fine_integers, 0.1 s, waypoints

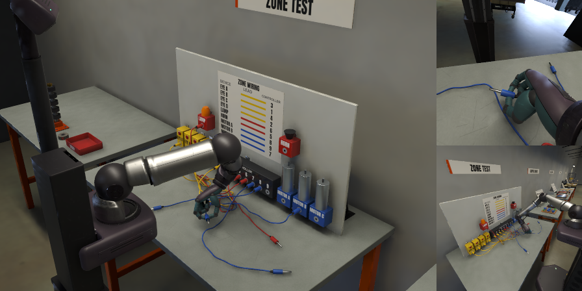R 424 27 41, -25 -38 -89, -81 59 -2, 1, tips 17 34 105, 19 56 108, 6 45 62, -10 42 56, -22 42 51. Base. Camera -448 -1127 1077, 56 70 -45, 77 -64 -2
42381,2663,4146,12230,-24191,3269,142,1723,3419,10540,1909,5631,10781,642,4492,6247,-1011,4215,5588,-2182,4173,5097,0,0,0

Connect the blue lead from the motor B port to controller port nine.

41920,1292,6933,14974,-22966,4341,0,1880,4638,9975,2103,4396,10020,643,4485,6236,-1033,4230,5569,-2123,4124,5134,1,-42,-1
